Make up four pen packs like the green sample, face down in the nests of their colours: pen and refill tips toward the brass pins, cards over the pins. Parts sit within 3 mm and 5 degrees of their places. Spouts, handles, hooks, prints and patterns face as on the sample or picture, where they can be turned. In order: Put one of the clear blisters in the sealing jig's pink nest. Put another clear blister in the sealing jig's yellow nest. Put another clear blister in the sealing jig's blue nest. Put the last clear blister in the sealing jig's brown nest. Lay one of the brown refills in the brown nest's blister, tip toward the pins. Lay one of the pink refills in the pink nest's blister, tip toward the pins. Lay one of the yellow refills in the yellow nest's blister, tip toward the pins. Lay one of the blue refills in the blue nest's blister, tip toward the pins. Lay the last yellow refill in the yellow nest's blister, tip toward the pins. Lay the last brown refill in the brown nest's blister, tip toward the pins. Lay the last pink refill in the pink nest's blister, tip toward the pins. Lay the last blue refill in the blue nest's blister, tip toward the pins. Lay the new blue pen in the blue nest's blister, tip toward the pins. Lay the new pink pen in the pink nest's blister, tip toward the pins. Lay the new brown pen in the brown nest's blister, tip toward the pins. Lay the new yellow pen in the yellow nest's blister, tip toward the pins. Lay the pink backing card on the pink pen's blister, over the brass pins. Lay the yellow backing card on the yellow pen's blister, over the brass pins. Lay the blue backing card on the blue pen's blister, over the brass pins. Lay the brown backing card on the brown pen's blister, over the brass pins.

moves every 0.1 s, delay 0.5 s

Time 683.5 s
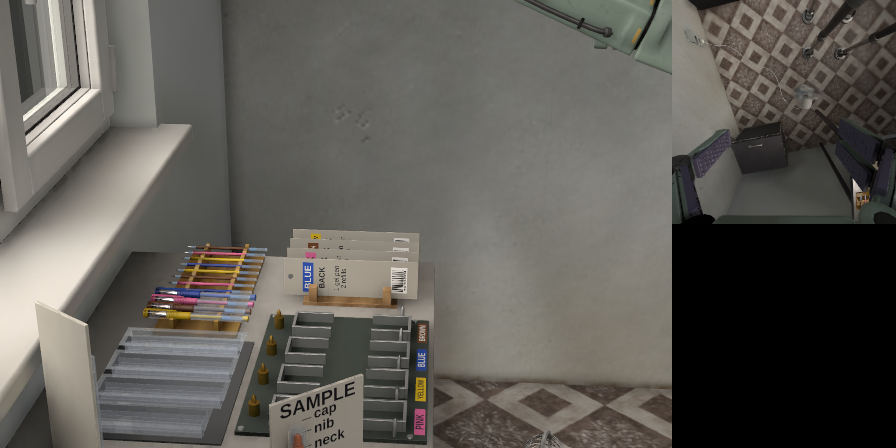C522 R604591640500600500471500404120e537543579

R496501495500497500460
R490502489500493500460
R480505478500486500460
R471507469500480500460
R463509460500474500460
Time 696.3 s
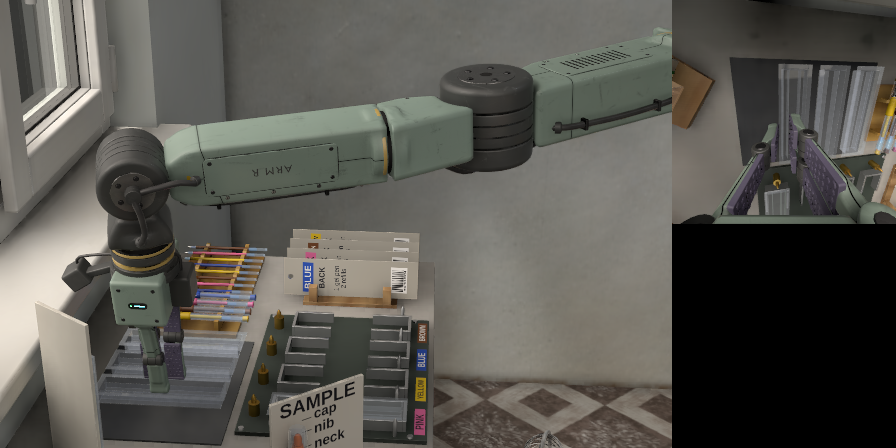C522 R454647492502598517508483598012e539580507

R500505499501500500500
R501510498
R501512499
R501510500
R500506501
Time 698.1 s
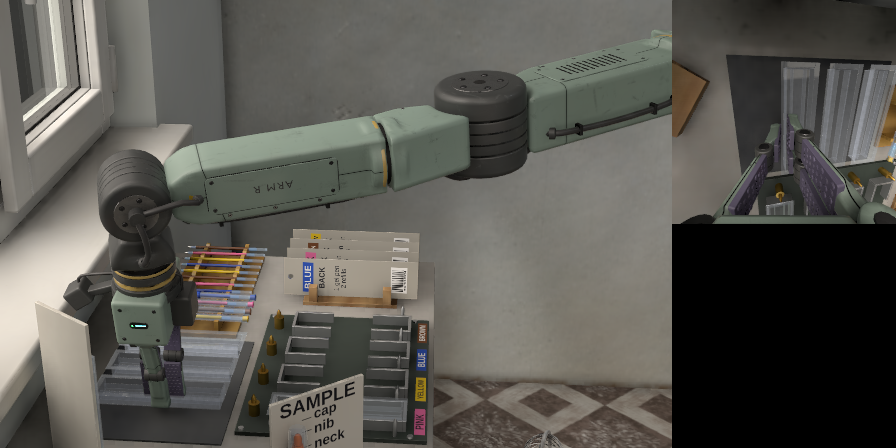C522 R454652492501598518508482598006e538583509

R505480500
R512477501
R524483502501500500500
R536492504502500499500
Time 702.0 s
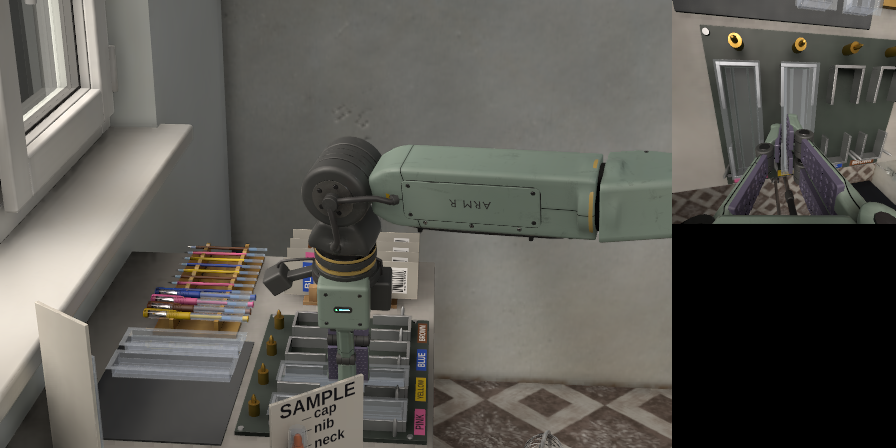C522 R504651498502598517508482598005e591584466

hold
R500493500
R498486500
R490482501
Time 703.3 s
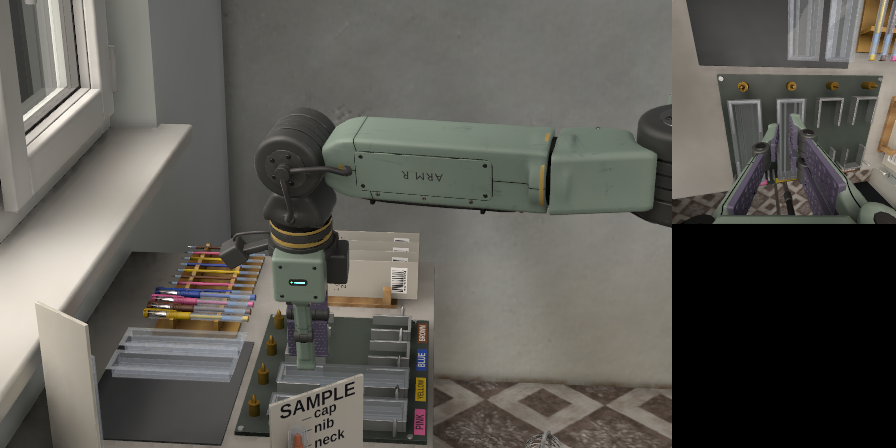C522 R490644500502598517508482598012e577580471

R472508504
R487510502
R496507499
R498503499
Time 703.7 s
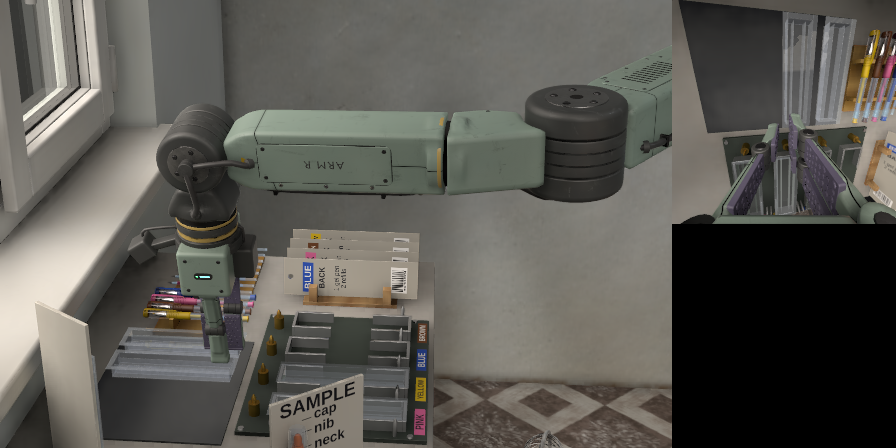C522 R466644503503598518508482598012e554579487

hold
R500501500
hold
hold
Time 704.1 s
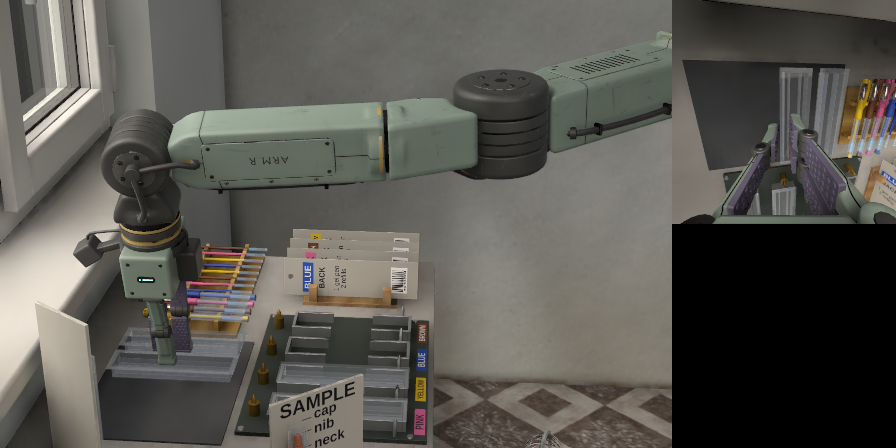C522 R454647505503598518508482598012e542580502

hold
R500505501500500501500
R500509501
R500512501
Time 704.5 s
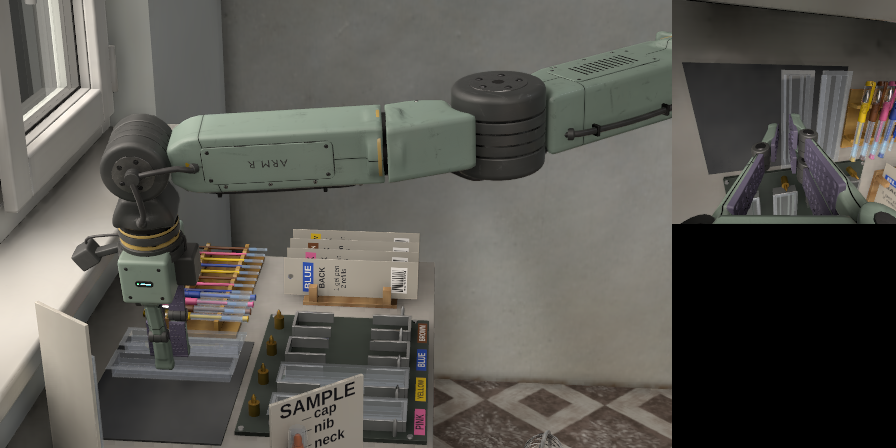C522 R453647505502598517508483598012e542581502

R500509501
R500506500
hold
R500501500
hold
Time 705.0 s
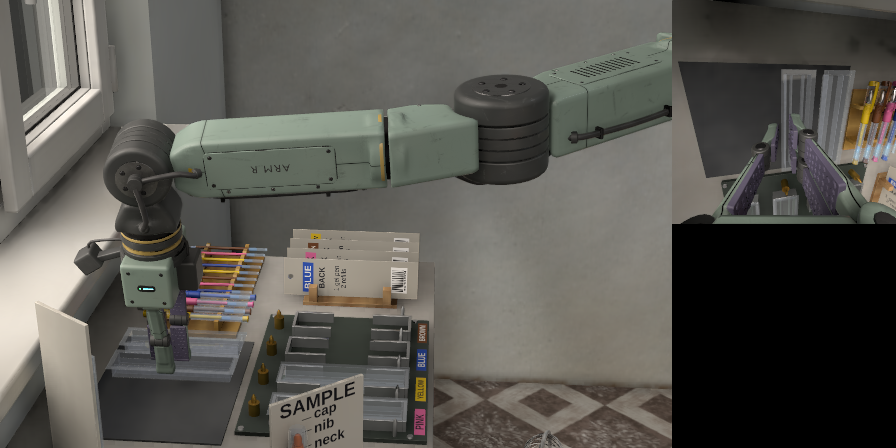C522 R453649505501599517508483598012e543582501

R500501500500501500495
R500501500
R500501500500500500500
hold
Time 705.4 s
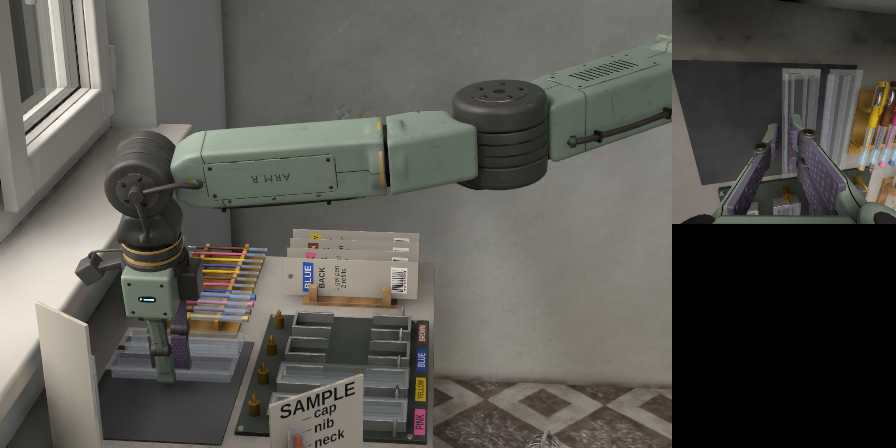C522 R453652505501598517508483598012e543583502

hold
hold
R500501500500500500497
hold
hold
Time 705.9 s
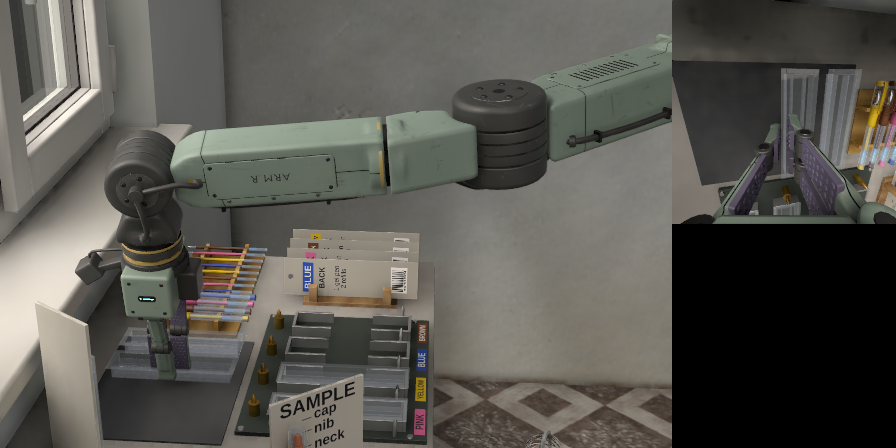C522 R453652506501598517509482598006e542583502

hold
hold
R500495500
R501489500
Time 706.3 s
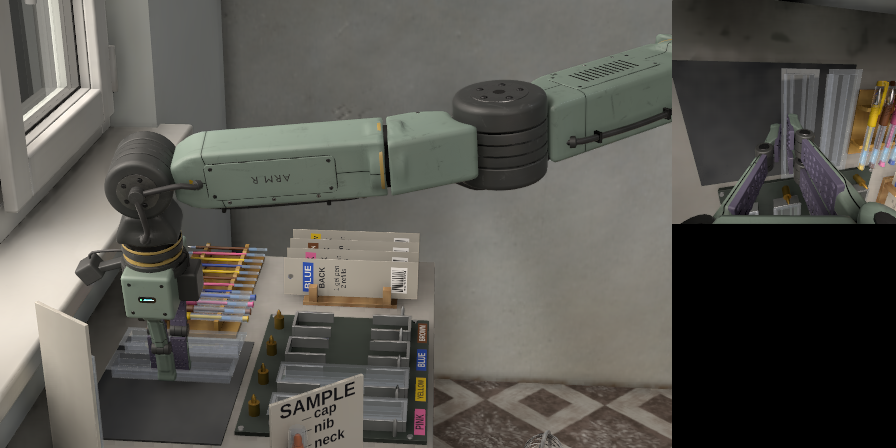C522 R453652505501598518509482598006e543583502

R505480501
R512476502
R526482504501500500500
R539491506502500499500
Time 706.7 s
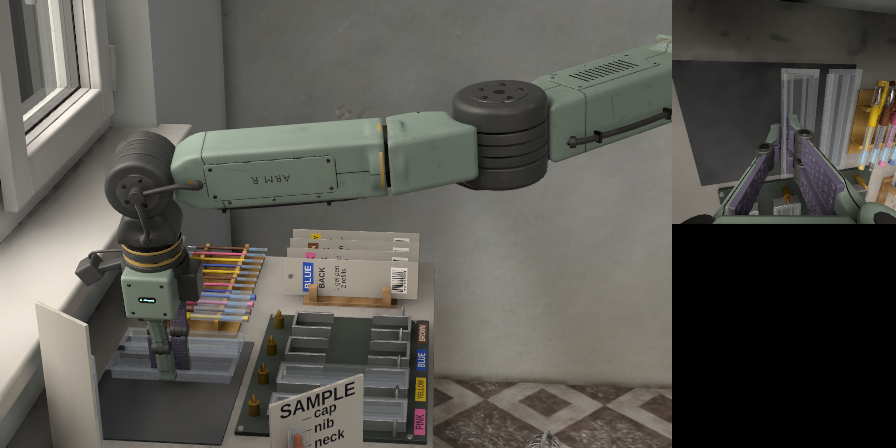C522 R453652505501598518509482598005e543583502

R547498508503500499500
R550499509503500499500e542506464
R553500509503500498500e544508468
R553500508503500498500
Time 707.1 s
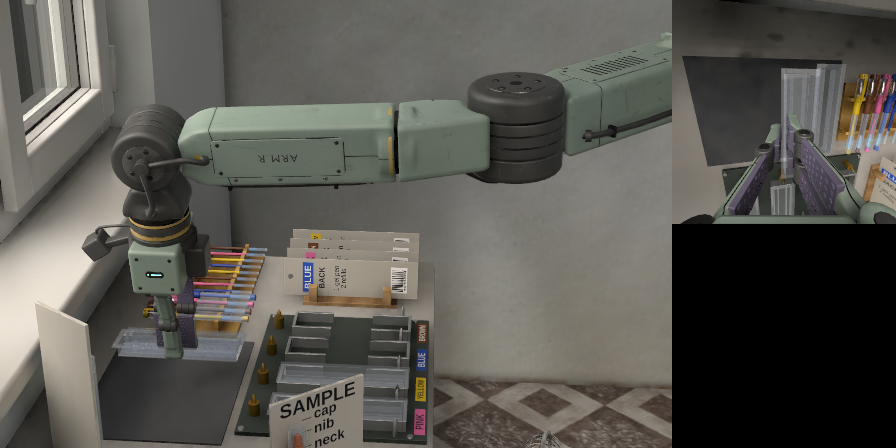C522 R457644506501598517509483598005e545580497

R552501508504500498500
R548502508
R541504507503500498500
R530507506
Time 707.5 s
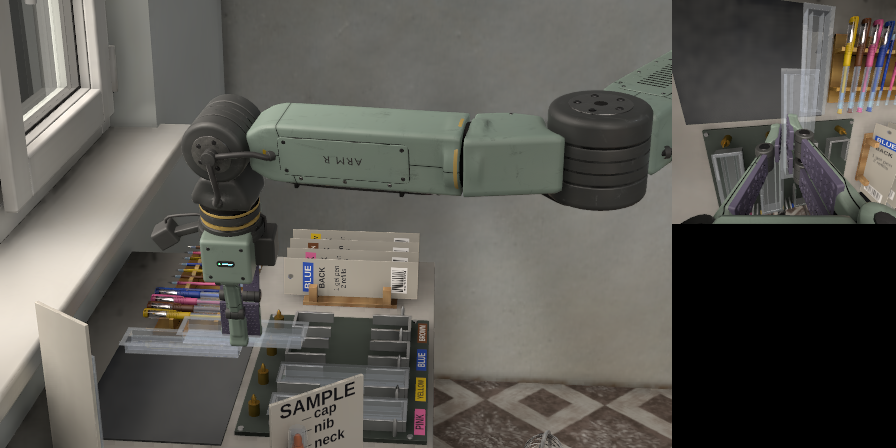C522 R477643509501598520509480598005e562580480

R518510504
R507510502
R501507500
hold
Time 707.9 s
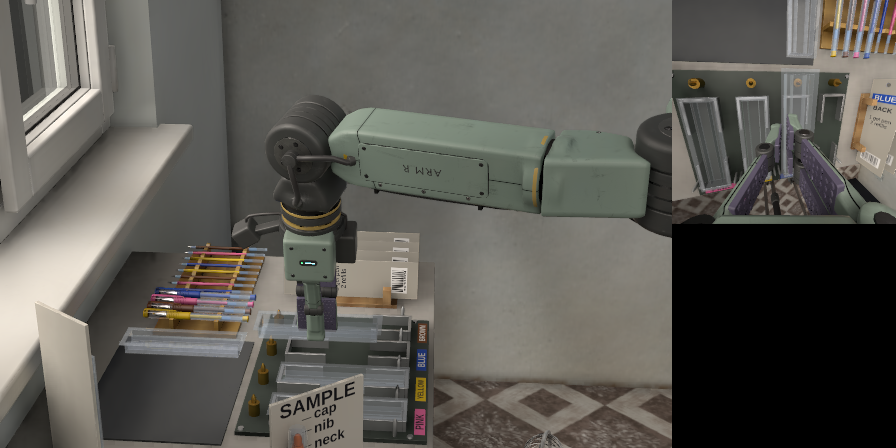C522 R497643513502597523508477597005e580582470

R500501500
hold
hold
hold
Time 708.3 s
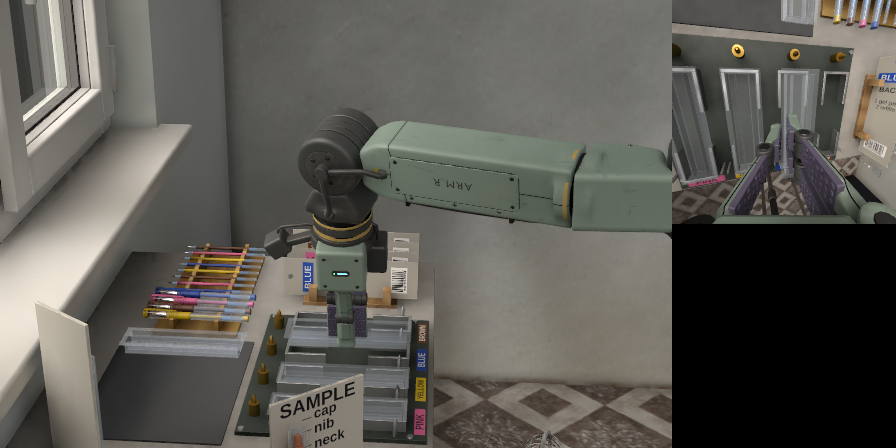C522 R504646514503597525508475596005e587584467

hold
R500501500
R500502500
R501503500
R500502500
R500502500
R499502499
R499503499
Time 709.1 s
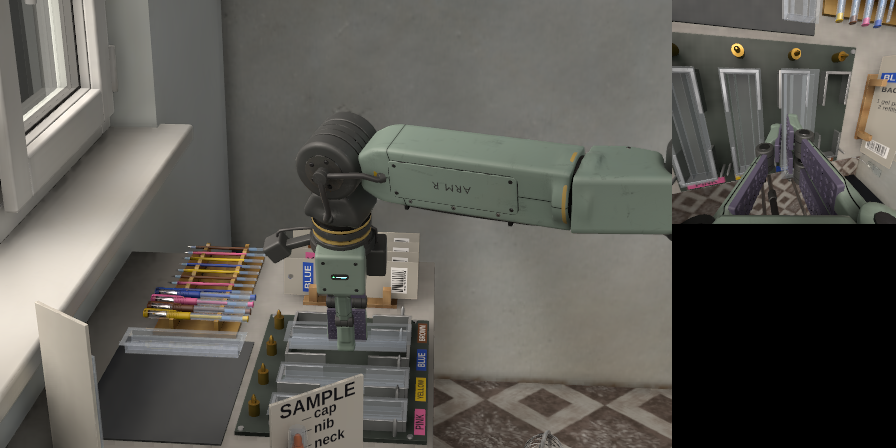C522 R504647514504597525508475596005e587585467

R500504500499500500500
R500505501496500501500
R501507502494500502500
R501509502494500502500
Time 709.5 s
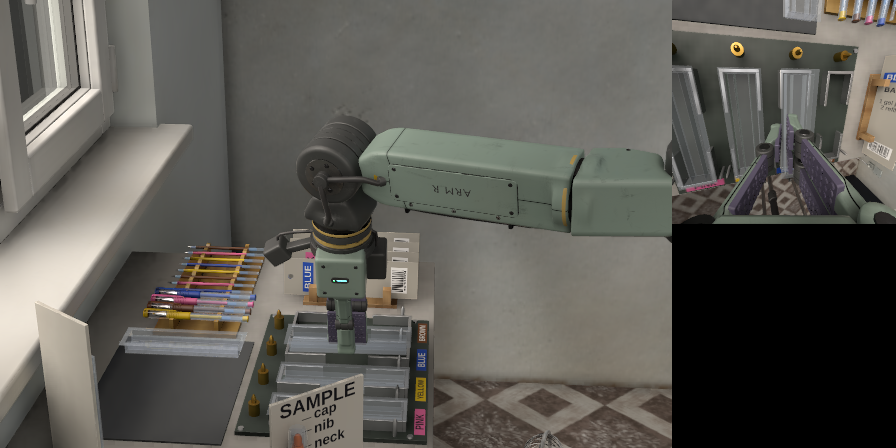C522 R504648514504597525508475596005e587585467

R500506501
R500501500499500501500
R500500500500500501506
hold
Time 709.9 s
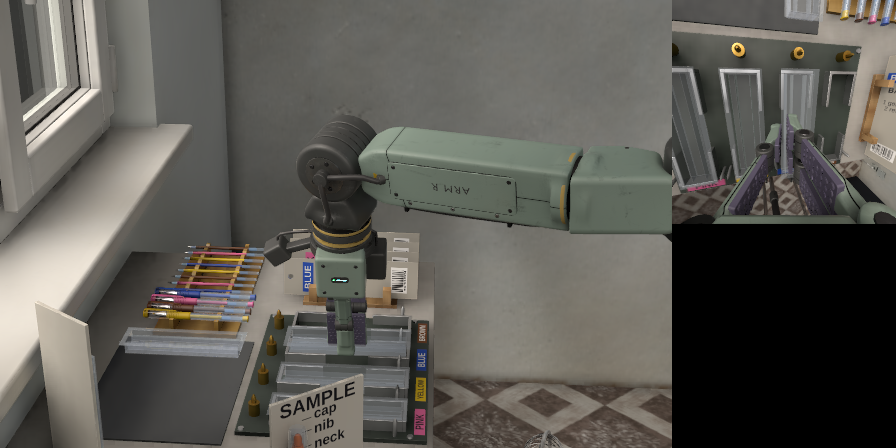C522 R504649514503598522508478597005e586585468

hold
hold
hold
hold
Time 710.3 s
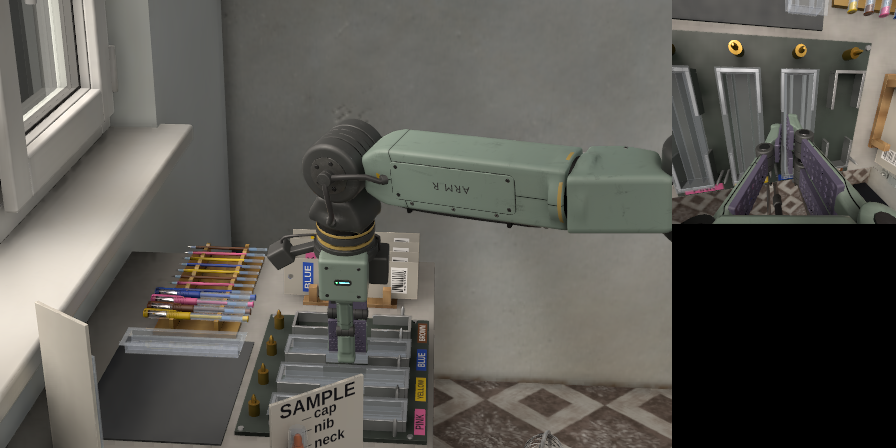C522 R504651514501598518508482598005e586584467

R500493500
R499487500499500500537
R491483502
R481484504
R465490506
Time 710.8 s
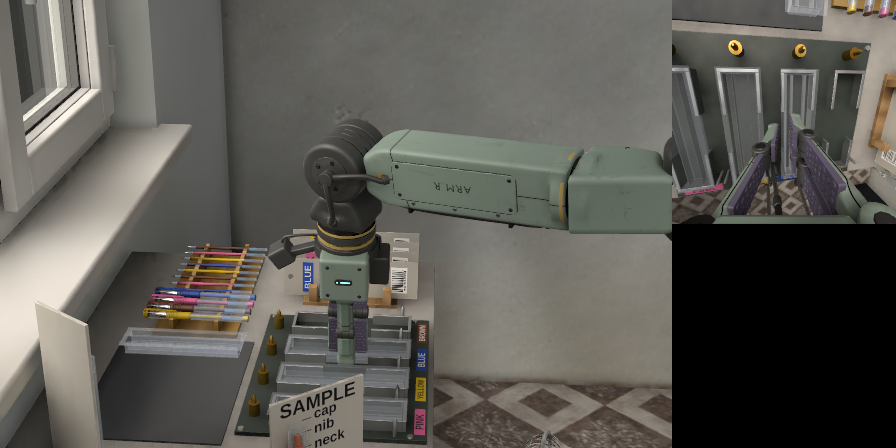C522 R504651514501598518509482598012e586584467

R453496509
R446500512
R445501511499500500500
R443500511
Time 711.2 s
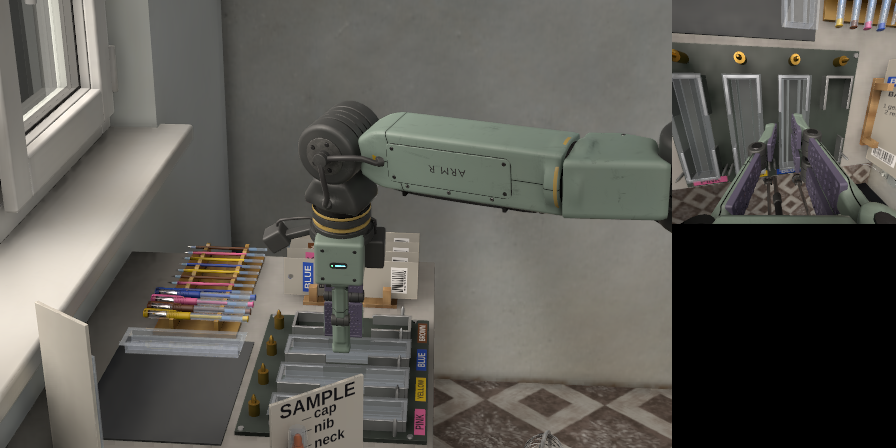C522 R502646515501599517508483598022e585582468

R445501511
R450502510499500501500
R459504508
R474506505
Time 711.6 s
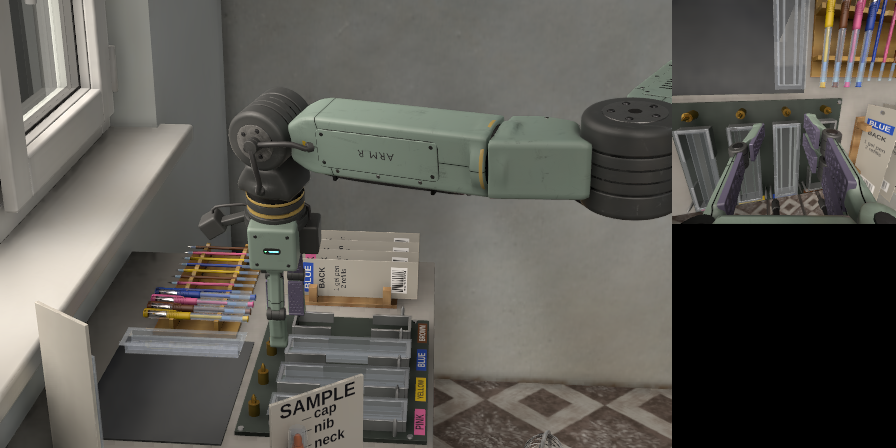C522 R482644519502599517508483598049e569580476

R487508502499500501500
R495507500
hold
hold
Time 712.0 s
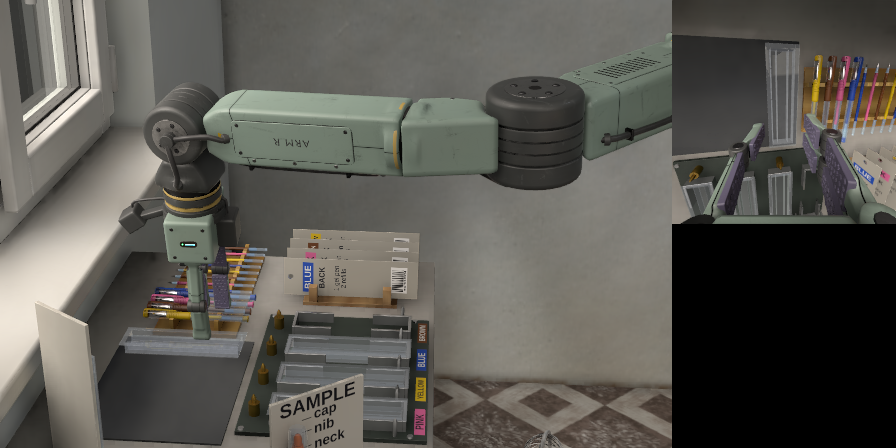C522 R460644523502599516509483598049e549580493

hold
hold
hold
hold
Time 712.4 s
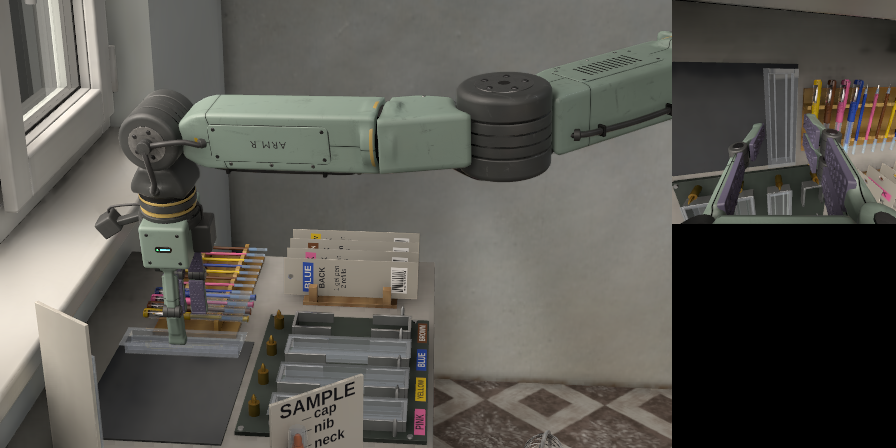C522 R455647524502599516509484598049e543581500

R499502495500500500463
R499505491501500500500
R499509488
R498510489501500500500
R499510493
R500509498
hold
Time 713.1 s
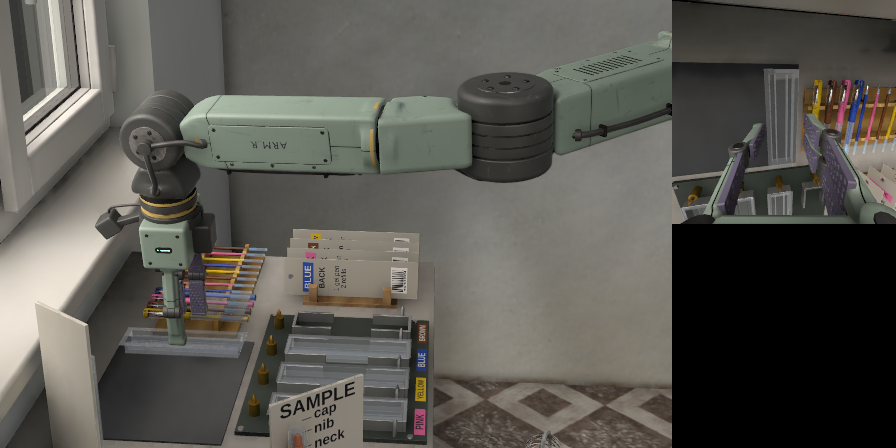C522 R455647523501599515509484598048e543581500

R500502500
R500502500500500500495
hold
hold
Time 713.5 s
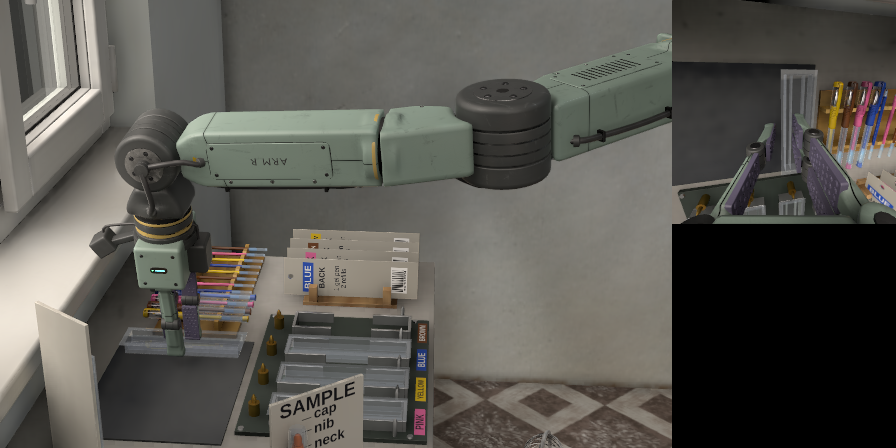C522 R454651519502599517509483598016e543583501

hold
R500502500500500500497
hold
hold
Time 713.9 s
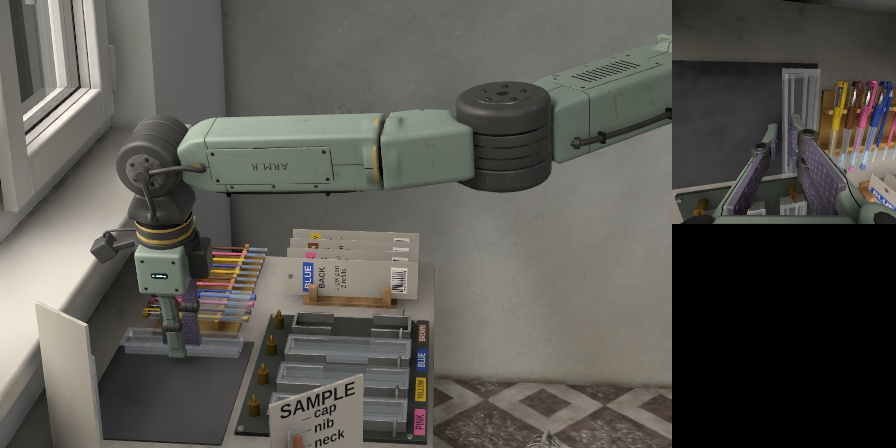C522 R455652519501599517509483598011e543583501

hold
R500496500
R501489500
R505480501
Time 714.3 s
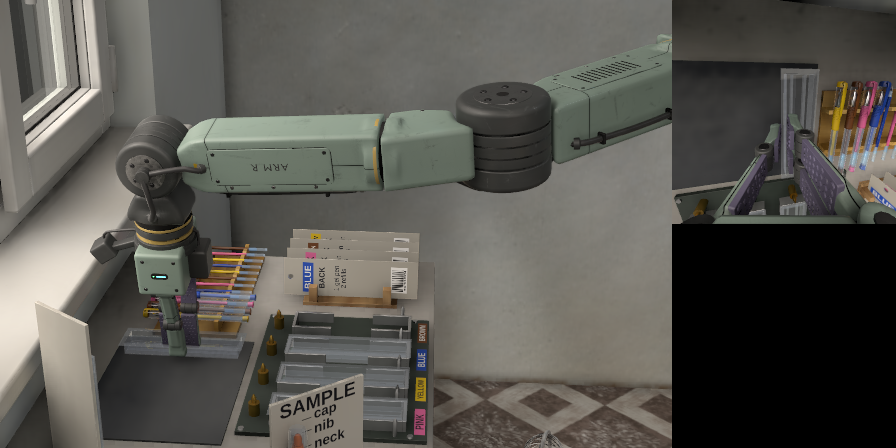C522 R455652519501598518509482598006e543583501

R513476503
R526482505501500500500
R538492508502500499500
R548498510503500499500e535507464
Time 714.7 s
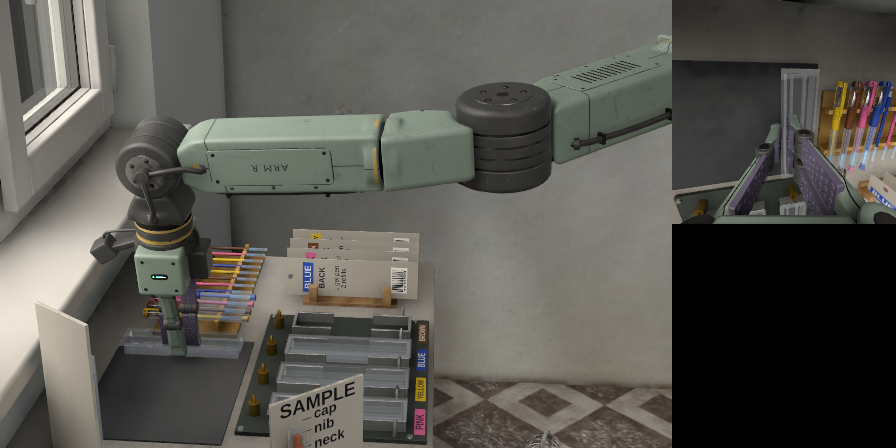C522 R455652519502598518509482598005e543583501

R551500511503500499500
R553501511503500498500
R552500511503500498500
R551500512503500498500
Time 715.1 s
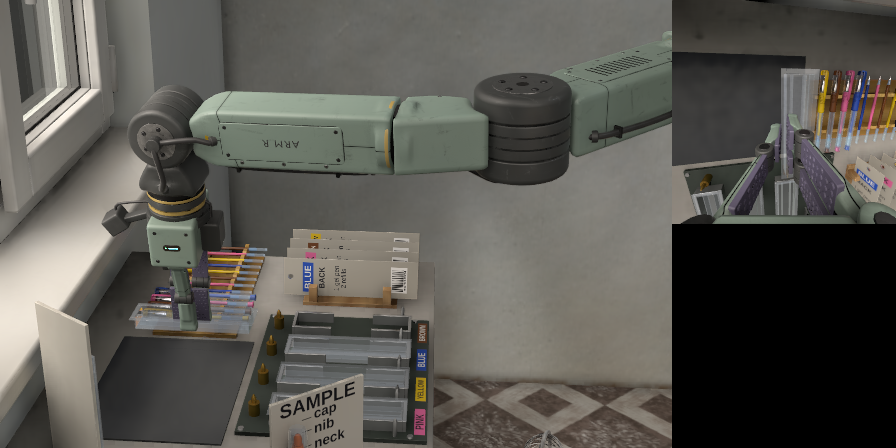C522 R460643520501598518509482598005e548579494

R549501511503500498500
R542505509503501498500
R532508507
R518510504
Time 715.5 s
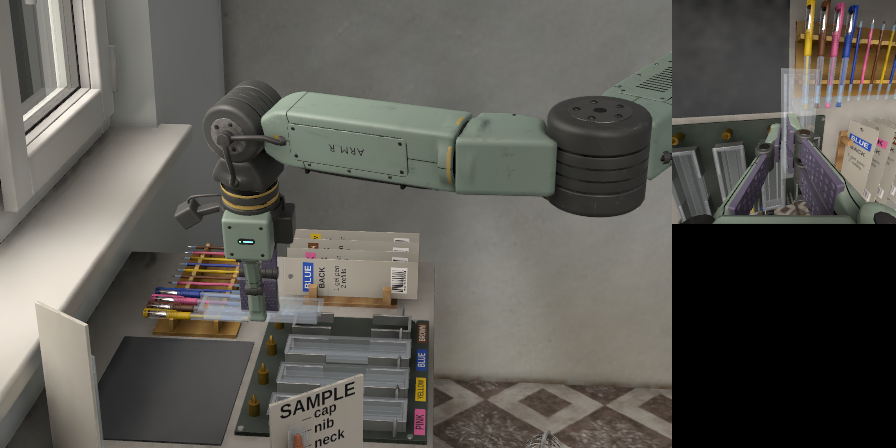C522 R481643525502598521508479597005e564582479

R507510502501500499500
hold
R500503500
hold
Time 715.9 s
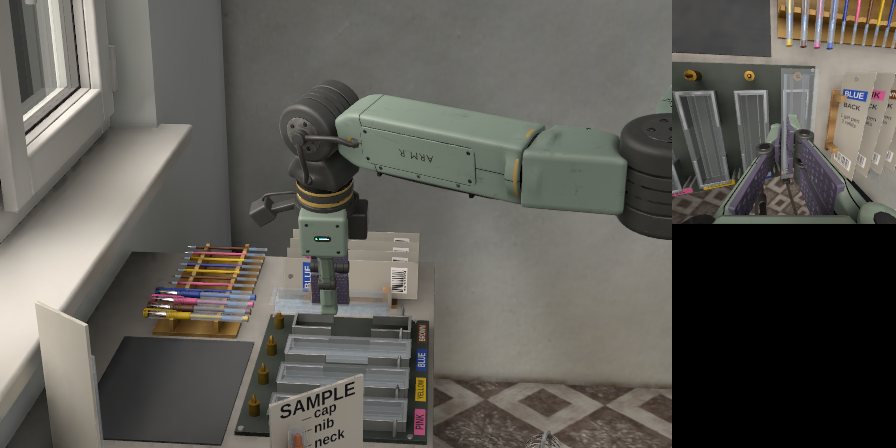C522 R501643529503597524508476597005e578583471

hold
hold
hold
hold
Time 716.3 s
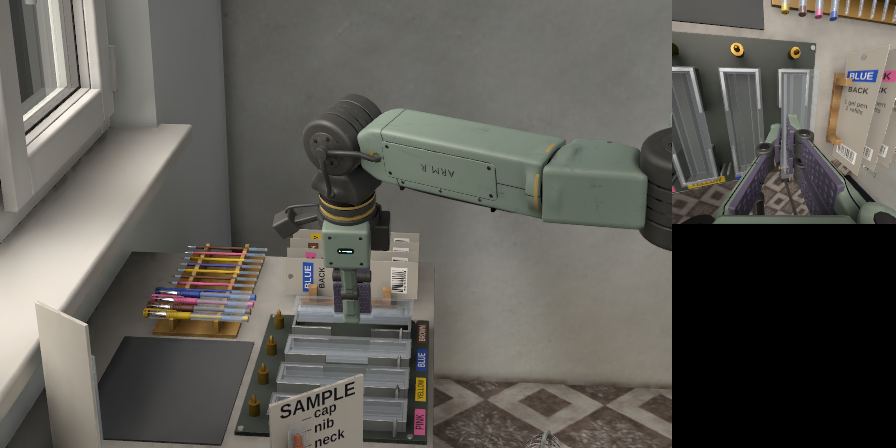C522 R505647530504597525508475596005e582585469

R499500500
R499501500499499500500
R499502501
R500503501
R499502499
R499502499
R499503499
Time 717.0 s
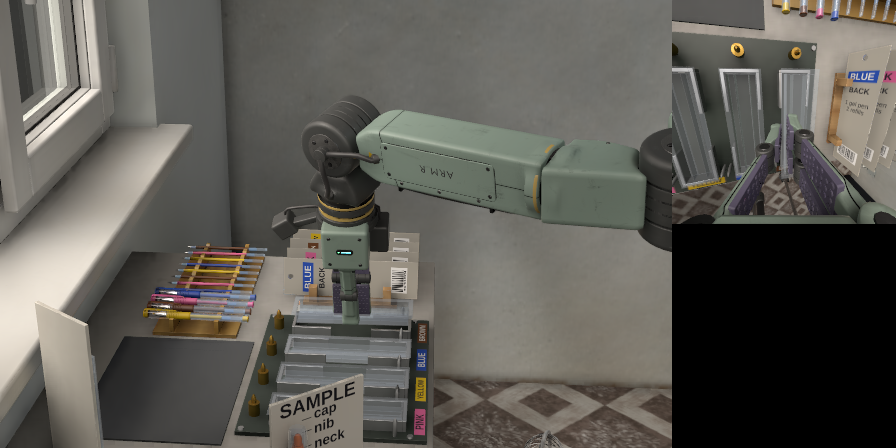C522 R505647530504597525508475596005e581586470

R500504500499500501500
R500505501496500502500
R501505502494500502500
R501504502495500501500
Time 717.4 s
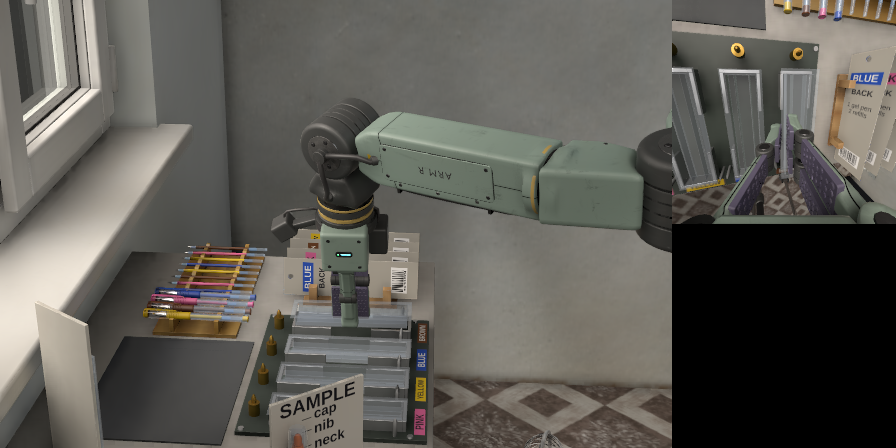C522 R505648530504597524507475597005e581586470

R500503501497500501500
R500502500
R500501500499500500506
hold
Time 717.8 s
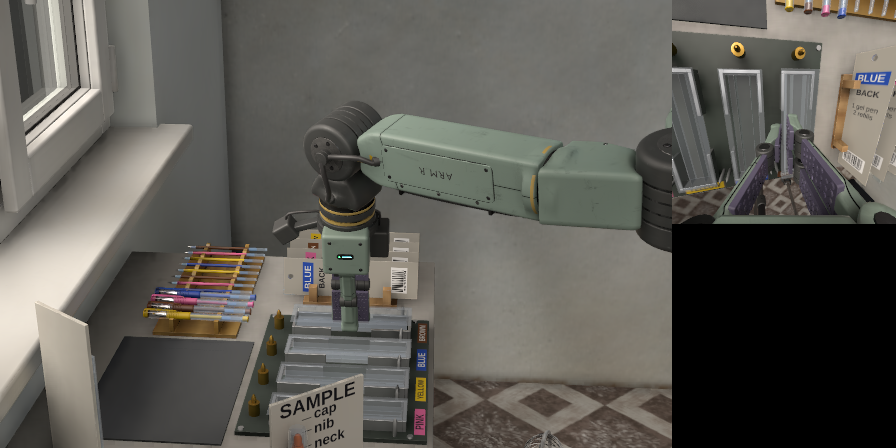C522 R505650530502598521508479597005e581586470

hold
hold
hold
hold
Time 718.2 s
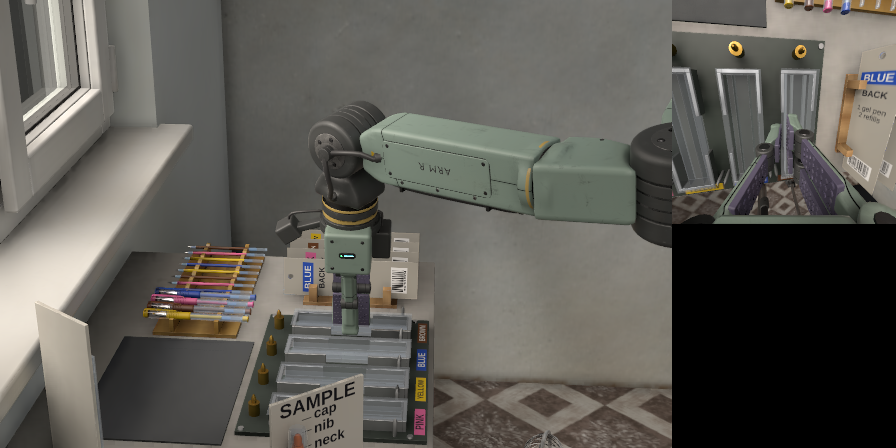C522 R505651530501599517508483598006e580584470

R500493500
R500484500
R500473501
R498467503500500500503
R492473512497500500503e484487507
R484485523494500500503e470489515
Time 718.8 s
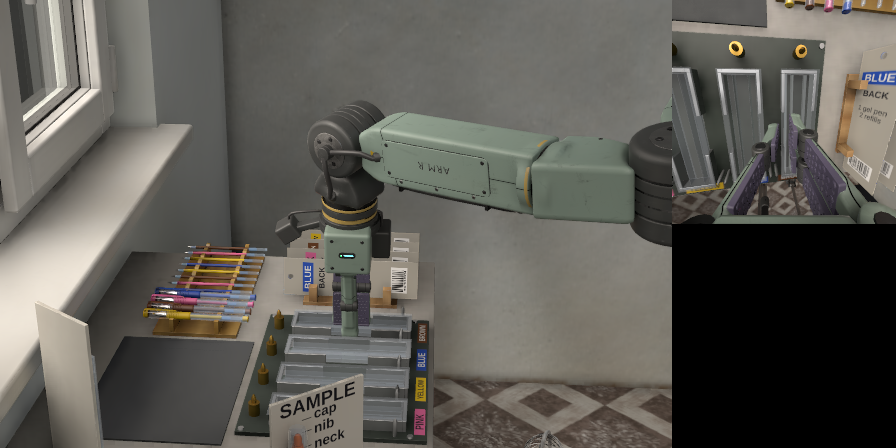C522 R505651530501599516508484598012e579584470

R476495535491500500495
R470499542489500501500
R468500546488500501500
R467500546488500501500
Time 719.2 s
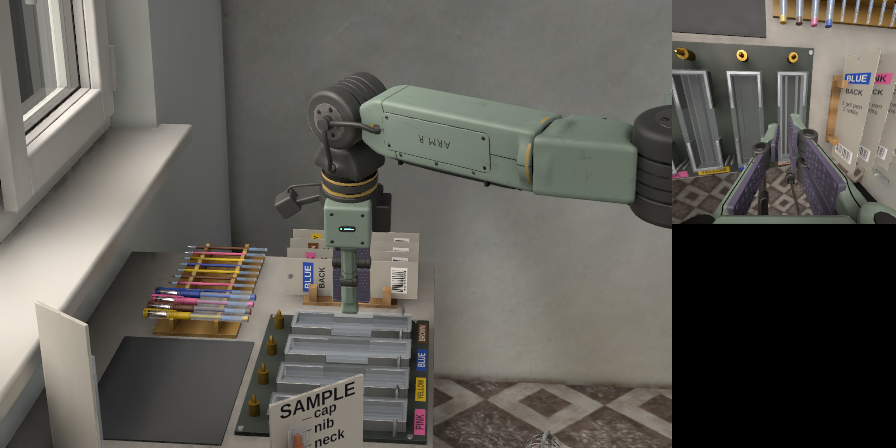C522 R505641531501599516508484598012e579579470

R467499547488500501500
R467500547488500502500
R467501548488500502500
R468503547489500502500
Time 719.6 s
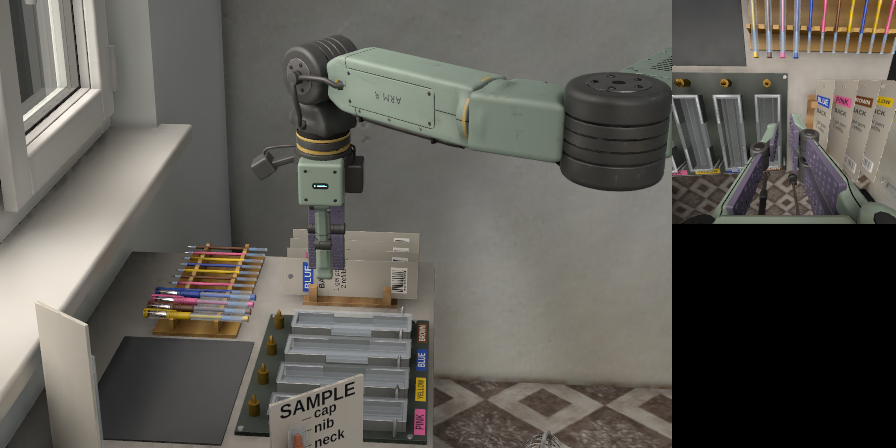C522 R496637544501600505508495600012e562574480

R468507546489501502500
R468511545490501502500
R473517538492500501500
R478520529494500501500
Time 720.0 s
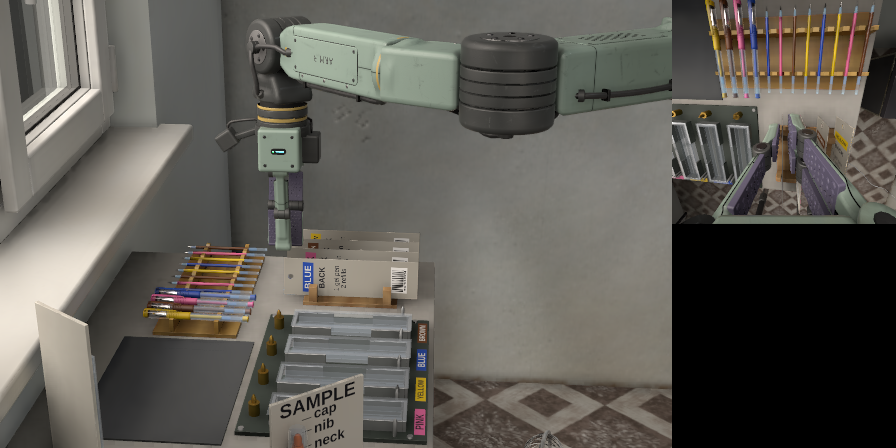C522 R482637564500599487508513599010e541569503

R486519516
R493515504498501501500
R497509498
hold
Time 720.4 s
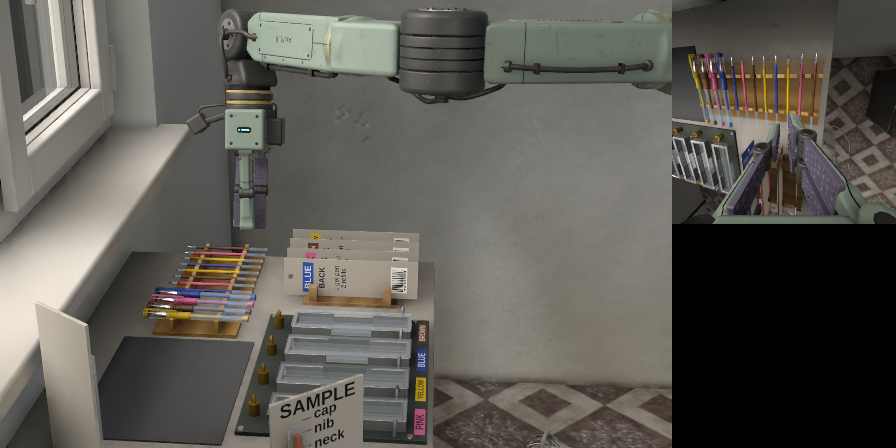C522 R469639583498596472508528596010e529569533

hold
hold
hold
hold
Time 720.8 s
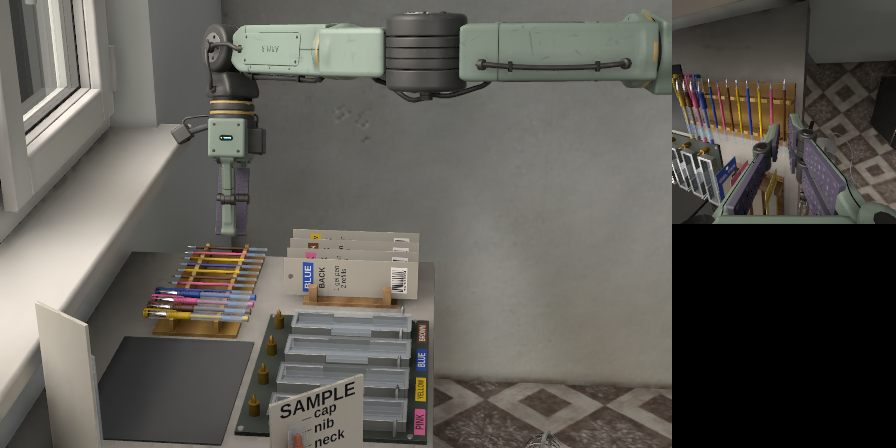C522 R463647592498594466508535594010e527574550

hold
R499504498501499501500
R498507497
R498509496
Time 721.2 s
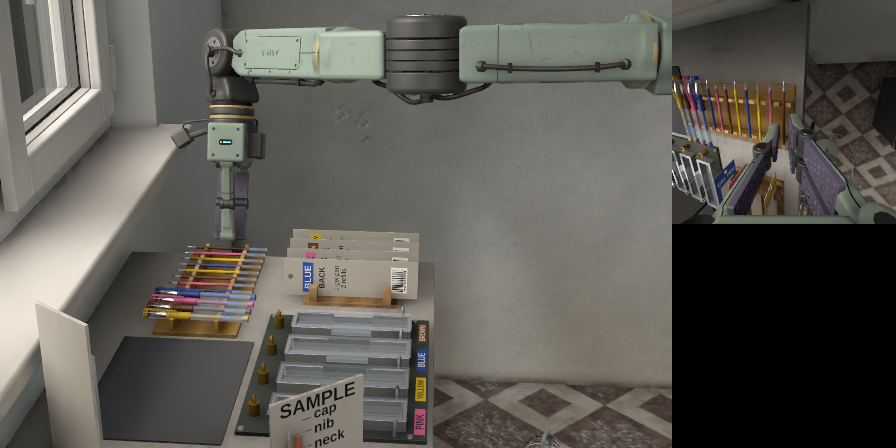C522 R462647591497594465508535593010e527574550

R499508498
R500505498
R500502499
hold
R500500501500500500490
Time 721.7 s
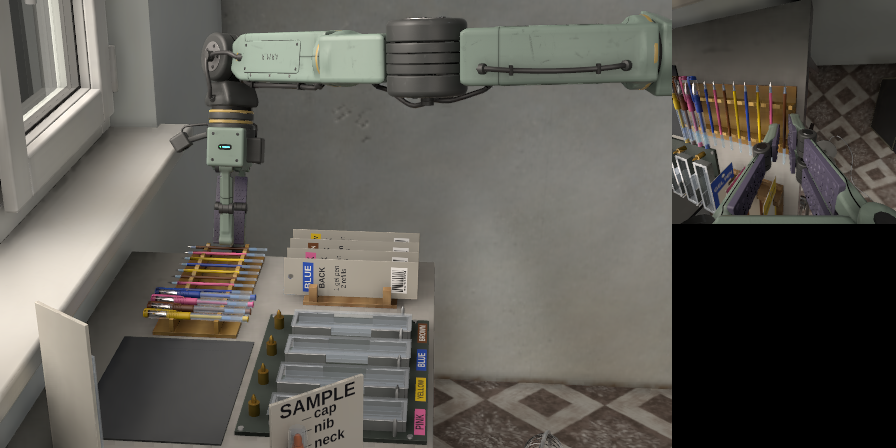C522 R462649590497594466507534594010e527575549

hold
R500500500
hold
hold
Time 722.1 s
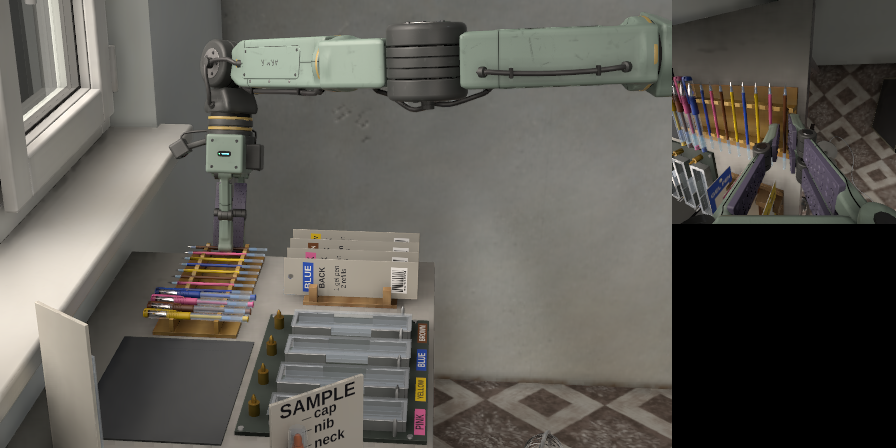C522 R462651590497594466507534594010e527576548

hold
hold
hold
R500499500
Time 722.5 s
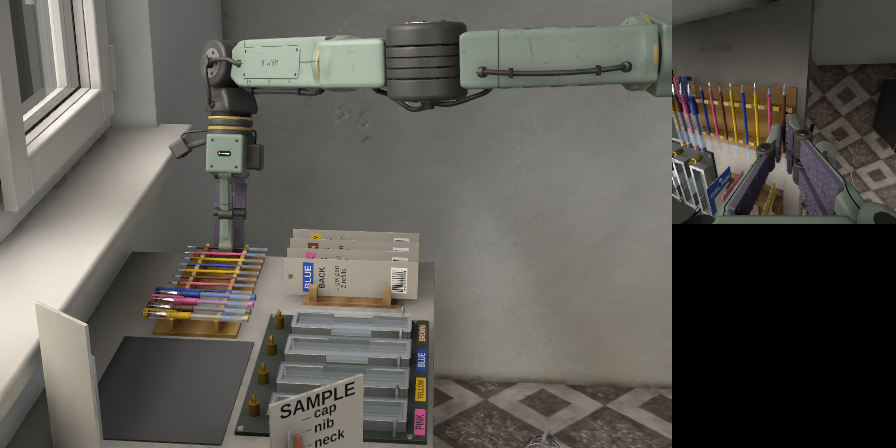C522 R462651590497594466507534594003e527576549

R500494500
R502486498
R507476491502500500500
R514470482503500499500
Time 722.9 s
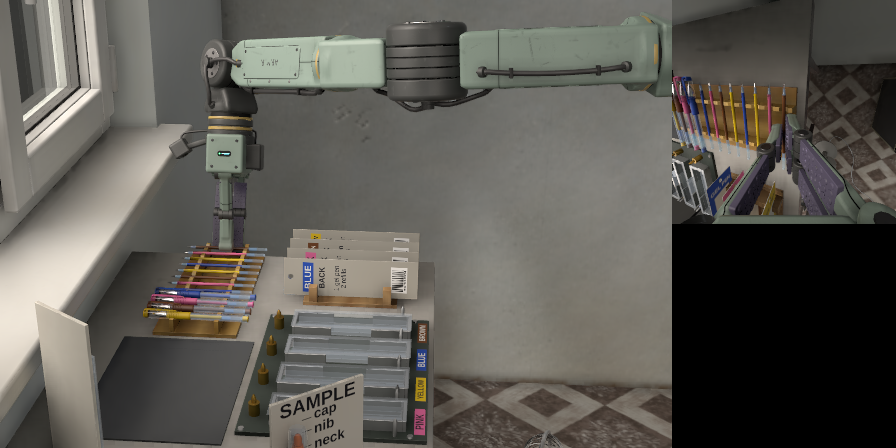C522 R462651590497594466507534594003e527576549

R522471471505500499500
R529478463507500499500e515489436
R532489458508500498500e520495435
R534496455508500498500e526499435
